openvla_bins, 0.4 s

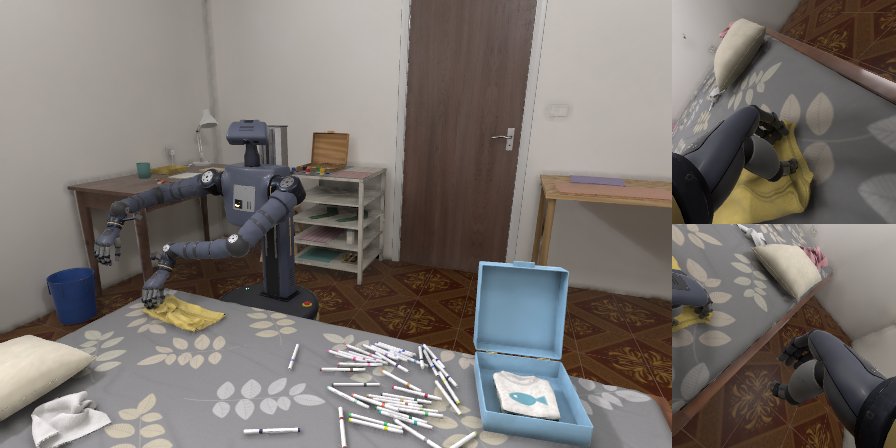R -937 153 1733, -1 96 27, -16 27 -95, 34, tips 15 22 124, 21 71 125, 4 71 125, -13 72 122, -27 74 109. L -735 325 1682, 8 98 21, 49 -22 84, 40, tips 15 -20 124, 21 -76 126, 4 -75 126, -13 -74 121, -28 -76 109. Base. Camera 791, 0 -96 -28

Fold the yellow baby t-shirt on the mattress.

128 128 128 128 128 128 91 128 128 128 128 128 128 128 128 128 128 128 128 128 128 128 129 125 130 126 129 131 140 128 132 128 128 123 128 128 124 128 128 123 128 128 124 128 128 128 128
